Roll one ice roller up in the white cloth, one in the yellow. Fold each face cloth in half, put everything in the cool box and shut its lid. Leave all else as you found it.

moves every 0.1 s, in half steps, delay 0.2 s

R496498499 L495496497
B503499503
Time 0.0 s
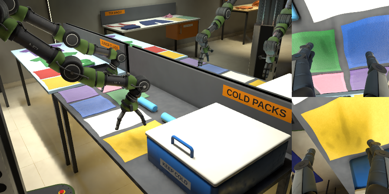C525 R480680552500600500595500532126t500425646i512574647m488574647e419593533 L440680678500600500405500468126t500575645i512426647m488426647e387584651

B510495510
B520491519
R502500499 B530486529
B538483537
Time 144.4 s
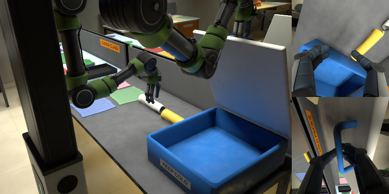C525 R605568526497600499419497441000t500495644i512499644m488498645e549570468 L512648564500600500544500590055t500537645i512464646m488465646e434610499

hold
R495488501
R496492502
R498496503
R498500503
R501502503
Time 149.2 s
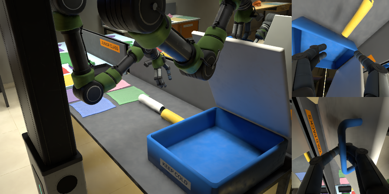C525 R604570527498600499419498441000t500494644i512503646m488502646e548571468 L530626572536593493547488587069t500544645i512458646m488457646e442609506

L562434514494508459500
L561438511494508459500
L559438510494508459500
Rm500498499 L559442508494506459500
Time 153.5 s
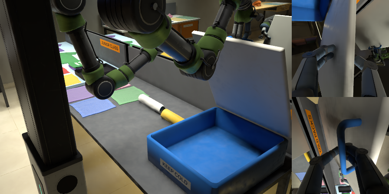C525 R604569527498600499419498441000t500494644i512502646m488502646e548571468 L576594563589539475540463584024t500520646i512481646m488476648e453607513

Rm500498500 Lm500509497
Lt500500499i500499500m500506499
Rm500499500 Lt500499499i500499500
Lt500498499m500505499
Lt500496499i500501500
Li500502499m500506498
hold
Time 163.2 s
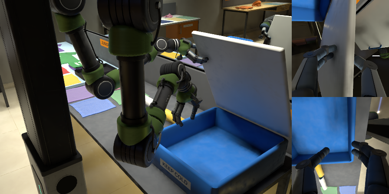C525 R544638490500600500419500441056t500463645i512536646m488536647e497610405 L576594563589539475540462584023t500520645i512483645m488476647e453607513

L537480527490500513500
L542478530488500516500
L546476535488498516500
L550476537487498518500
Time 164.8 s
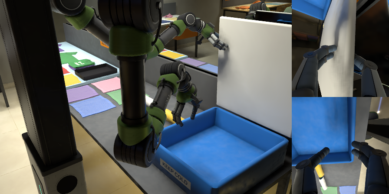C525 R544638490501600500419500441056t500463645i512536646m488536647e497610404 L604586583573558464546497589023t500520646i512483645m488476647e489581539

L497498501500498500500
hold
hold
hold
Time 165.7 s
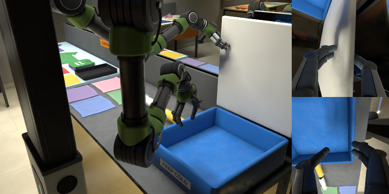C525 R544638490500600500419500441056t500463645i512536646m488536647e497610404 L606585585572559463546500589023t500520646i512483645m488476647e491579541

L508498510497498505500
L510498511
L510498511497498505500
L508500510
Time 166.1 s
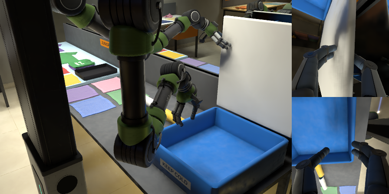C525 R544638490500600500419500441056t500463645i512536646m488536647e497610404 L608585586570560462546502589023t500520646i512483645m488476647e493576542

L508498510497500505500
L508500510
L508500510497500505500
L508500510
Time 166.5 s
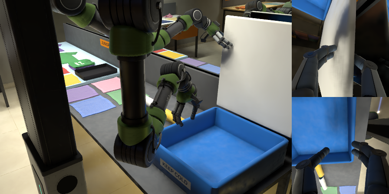C525 R544638490500600500419500441056t500463645i512536646m488536647e497610404 L610586587569561461546505589023t500520646i512483645m488476647e495572544

L508500510497498505500
L508500510
L508500510497498505500
L508500510
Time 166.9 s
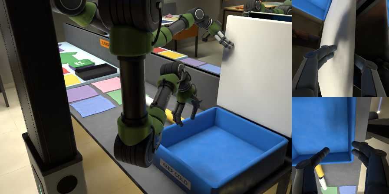C525 R544638490500600500419500441056t500463645i512536646m488536647e497610404 L612586589567562460546507588023t500520646i512483645m488476647e497568545

L508500510497500505500
L508500510
L510500511497500505500
L510500511
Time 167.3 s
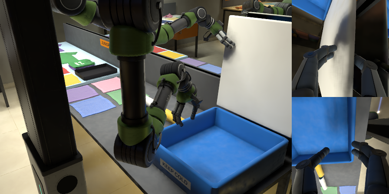C525 R544638490500600500419500441056t500463645i512536646m488536647e497610404 L614586590566563459546510588023t500520646i512483645m488476647e500564547

L508500510498498503500
L506500509496498502500
L503500507
hold
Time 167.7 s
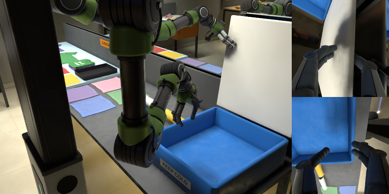C525 R544638490500600500419500441056t500463645i512536646m488536647e497610404 L616586592565564458546512588023t500520646i512483645m488476647e502558549

hold
hold
hold
L498498499
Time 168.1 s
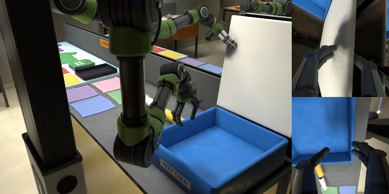C525 R544638490501600500419500441056t500463645i512536646m488536647e497610404 L617586592564563457545513588023t500520646i512483645m488476647e503556550

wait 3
L497498501500500500500t500498499i500501500m500505499
Lt500499500i500501500m500501500
Lt500501500i500499500m500499500
Lt500503500i500497500m500498500
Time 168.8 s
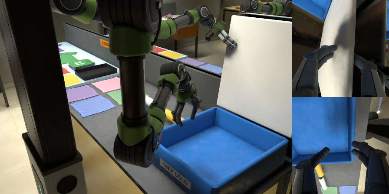C525 R544638490501600500419500441056t500463645i512536646m488536647e497610404 L617586592564563457546513588023t500520646i512483645m488476648e503556550

L497500498t500504500i500496500m500497500
Lt500508500i500493500m500495499
Lt500515500i500485501m500486499
Lt500515500i500484501m500488499
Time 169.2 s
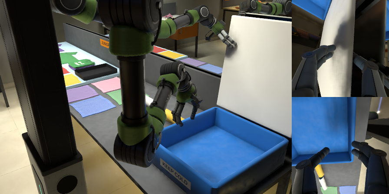C525 R544638490500600500419500441056t500463645i512536646m488536647e497610404 L617587593564563457545514588030t500523646i512480646m488472648e503555550

Lm500493500
L498496496
Li500497500m500501500
hold
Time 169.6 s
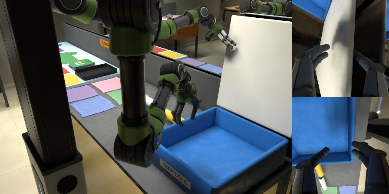C525 R544638490501600500419500441056t500463645i512536646m488536647e497610404 L617587593564563457545514588058t500538646i512465647m488461647e503556550

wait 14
L496498495
hold
hold
hold
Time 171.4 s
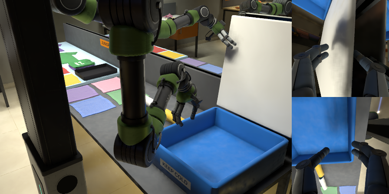C525 R544638490501600500419500441056t500463645i512536646m488536647e497610404 L617586593564563457545514588059t500539646i512463646m488462647e503556550

L484496514
L473496533
L461496549
L456498553
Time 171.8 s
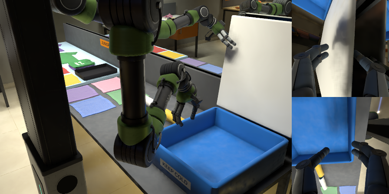C525 R544638490500600500419500441056t500463645i512536646m488536647e497610404 L616587593564564457545514588059t500539646i512463646m488462647e503556550

L456498548502500501500
L456498541
L448502527504504505500
L435508510508506507500
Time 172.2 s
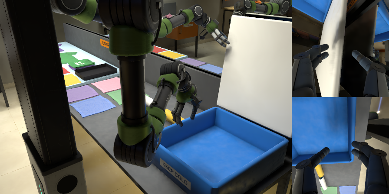C525 R544638490501600500419500441056t500463645i512536646m488536647e497610404 L610586602564564457545513588059t500539646i512463646m488462647e500556554

L419516491511508509500
L407522472511508509500
L407528457513510510500
L410530448512510512500
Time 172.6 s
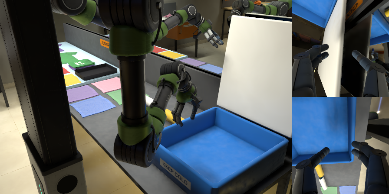C525 R544638490500600500419500441056t500463645i512536646m488536647e497610404 L600588604561568458547511587059t500539646i512463646m488462647e495562554

L419534441513512513500
L425536435515512514500
L428540430517514515500
L429542429516514517500
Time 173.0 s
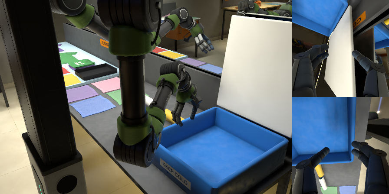C525 R544638490501600500419500441056t500463645i512536646m488536647e497610404 L586593596554574461551508585059t500539646i512463646m488462647e487577548

L429546424516514517500
L428548421516514517500
L429550420517514515500
L431550418517514515500
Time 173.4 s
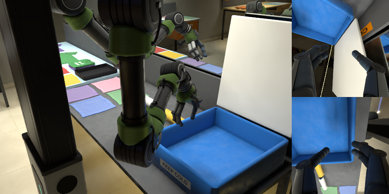C525 R544638490500600500419500441056t500463645i512536646m488536647e497610404 L574601585545582464557505582059t500539646i512463646m488462647e480587540

L432552416517514515500
L433552415517514518500
L432550416517512518500
L433548417517512518500
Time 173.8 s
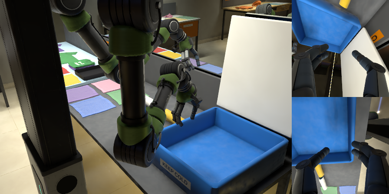C525 R544638490500600500419500441056t500463645i512536646m488536647e497610404 L563609573536588470562502578059t500539646i512463646m488462647e472597529

L433546417517512515500
L435544418517514515500
L435542418515514514500
L437540419515512514500
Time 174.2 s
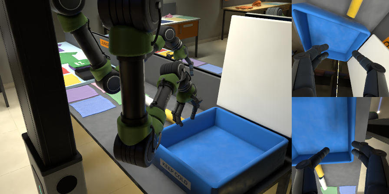C525 R544638490500600500419500441056t500463645i512536646m488536647e497610405 L552617560526594477567500574059t500539646i512463646m488462647e463603519

L438540420515512514500
L443538421515510514500
L445536422513510513500
L448536424513510513500
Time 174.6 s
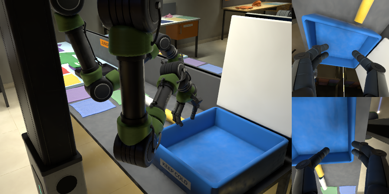C525 R544638490500600500419500441056t500463645i512536646m488536647e497610405 L542624547517597484572499569059t500539646i512463646m488462647e452607509

L450534425512510512500
L452532429512510512500
L455530431512510512500
L458528435512510512500
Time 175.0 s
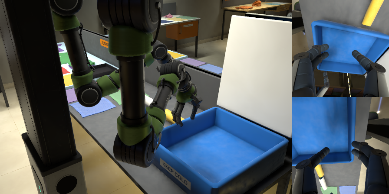C525 R544638490500600500419500441056t500463645i512536646m488536647e497610405 L534630535510599490576499565059t500539646i512463646m488462647e442609502

L460526438510508511500
L464522443509506508500
L466522449509506508500
L471518455508506507500
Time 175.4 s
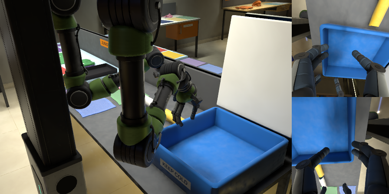C525 R544638490500600500419500441056t500463645i512536646m488536647e497610405 L527634525503600496579500561059t500539646i512463646m488462647e434610499

L479512469
L488506481
hold
hold
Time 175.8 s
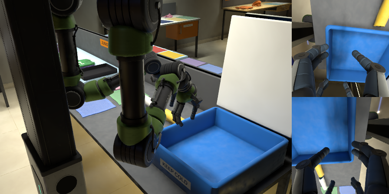C525 R544638490501600500419500441056t500463645i512536646m488536647e497610405 L523637519500600500581500559059t500539646i512463646m488462647e428610499

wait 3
L498500499
hold
hold
B500501500
B500504500
B500510500
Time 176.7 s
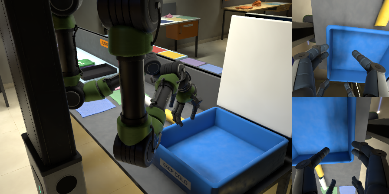C525 R544638490501600500419500441056t500463645i512536646m488536647e497610405 L523638518500600500581500559059t500539646i512463646m488462647e428610499

B499515500
B499521500
R492498505 B499525500
B499531500
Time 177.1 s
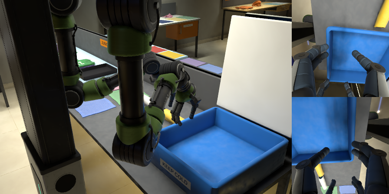C525 R542638492500600500419500441056t500463645i512536646m488536647e495610407 L522638520500600500581500559059t500539646i512463646m488462647e426610501

B498535500
B498540500
B498544500
B498548500
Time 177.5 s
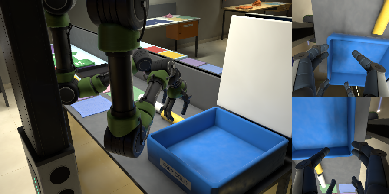C525 R534638502500600500419500441056t500463645i512536646m488536647e487610417 L514638530500600500581500559059t500539646i512463646m488462647e418610511

B497552500
B497556500
B497560500
B498563500
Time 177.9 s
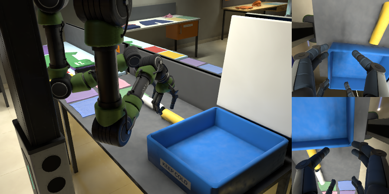C525 R522638517500600500419500441056t500463645i512536646m488536647e475610432 L502638545500600500581500559059t500539646i512463646m488462647e406610526

B497565500
B497567500
B497570500
B497572501
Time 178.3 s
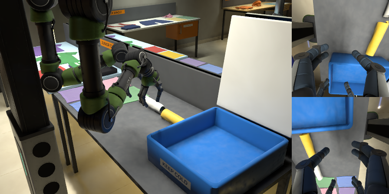C525 R506638537500600500419500441056t500463645i512536646m488536647e459610452 L486638566500600500581500559059t500539646i512463646m488462647e390610546

B496573501
B496573500
B497574500
B497575500
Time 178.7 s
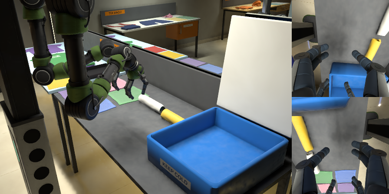C525 R488638560500600500419500441056t500463645i512536646m488536647e441610475 L467638589500600500581500559059t500539646i512463646m488462647e372610569

B497575500
B497574500
B497572500
B497571500
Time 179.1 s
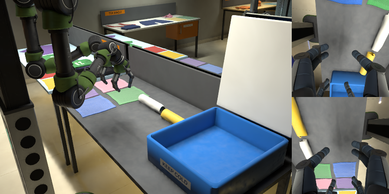C525 R469638585500600500419500441056t500463645i512536646m488536647e422610499 L448638613500600500581500559059t500539646i512463646m488462647e353610593

B497570500
B497568500
B497565500
B497562500
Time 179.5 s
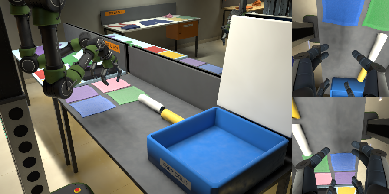C525 R450638608501600500419500441056t500463645i512536646m488536647e404610523 L430638636500600500581500559059t500539646i512463646m488462647e334610616

B497560500
B497557500
B498553500
B498548500
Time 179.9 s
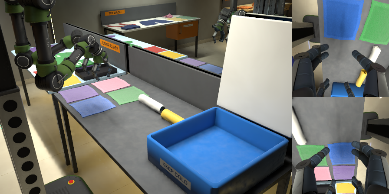C525 R434638629501600499419500441056t500463645i512536646m488536647e387610543 L413638657500600500581500559059t500539646i512463646m488462647e318610637

B498544500
B498540500
B498535500
B498530501
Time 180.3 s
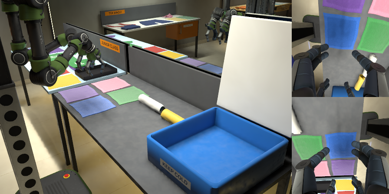C525 R421638645501600499419500441056t500463645i512536646m488536647e375610559 L401638673500600500581500559059t500539646i512463646m488462647e305610653

B499526501
B499521500
B500515499
B500510500
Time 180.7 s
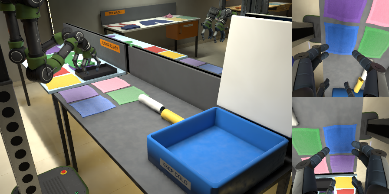C525 R413638655501600499419500441056t500463645i512536646m488536647e366610569 L392638683500600500581500559059t500539646i512463646m488462647e297610663

hold
hold
hold
hold
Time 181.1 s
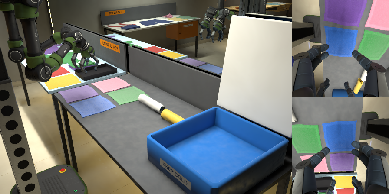C525 R410638659501600499419500441056t500463645i512536646m488536647e363610573 L389638687500600500581500559059t500539646i512463646m488462647e294610667

hold
hold
hold
R498504499 L498504499
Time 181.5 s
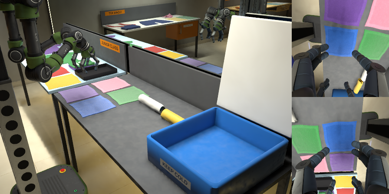C525 R411638658500600500419500441056t500463645i512536646m488536647e364610573 L390638686500600500581500559059t500539646i512463646m488462647e294610667

R498514499e500514500 L498514499e500514500
R499528497e500530500 L499528497e500530500
R498544499e500546500 L498544499e500546500
R498556499e500554500 L498556499e500554500
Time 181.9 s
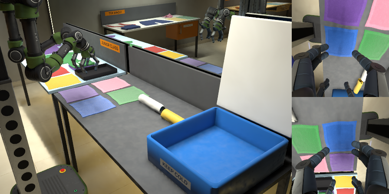C525 R410639658501600500419500441056t500463645i512536646m488536647e364610573 L390638687500600500581500559059t500539646i512463646m488462647e294610667

R498566499e499556497 L498566499e497556501
R498564499e499556497 L498564499e497556501
R498560499e499556497 L498560499e498556499
R497556498e500556500 L497556498e500556500
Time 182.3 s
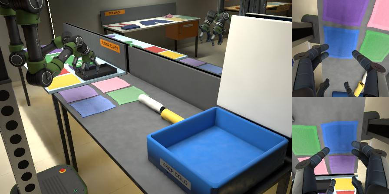C525 R410647658500600500419500441056t500463645i512536646m488536647e363618573 L390647687500600500581500559059t500539646i512463646m488462647e294617667

R497556498e500556500 L497556498e500556500
R498554499e500556500 L498554499e500556500
R498554499e500556500 L498554499e500556500
R498554499e500556500 L498554499e502556501
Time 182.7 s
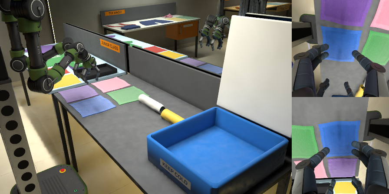C525 R410657658501600500419500441056t500463645i512536646m488536647e363626572 L390656687500600500581500559059t500539646i512463646m488462647e294626667

R498554499e500556500 L498554499e502556501
R498554499e500556500 L498554499e500556500
R498554499e500556500 L498554499e500556500
R498554499e502556501 L498554499e502556501
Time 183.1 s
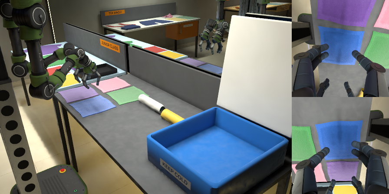C525 R410665658501600500419500441056t500463645i512536646m488536647e363635572 L390665687500600500581500559059t500539646i512463646m488462647e294635667

R498554499e502556501 L498554499e502556501
R498550499e501556503 L498550499e502556501
R498542499e502556504 L498542499e504556500
R498530499e502546504 L498530499e504546500
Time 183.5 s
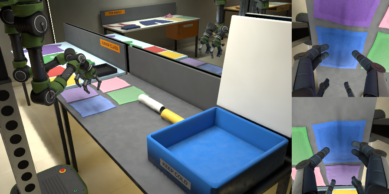C525 R410674658500600500419500441056t500463645i512536646m488536647e363644572 L390674687500600500581500559059t500539646i512463646m488462647e294644667

hold
hold
hold
hold
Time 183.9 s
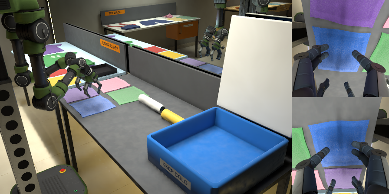C525 R410680658501600500419500441056t500463645i512536646m488536647e364652573 L390680687500600500581500559059t500539646i512463646m488462647e294652667

R502510497t500505500i500495500m500494499 L502510497t500495500i500505500m500505500
R505520496 L507520497
R507532497t500505500m500495500 L509532496t500495500i500505500m500505500
R507540497t500505500i500495500m500495500 L512538496t500495500i500505500m500505500
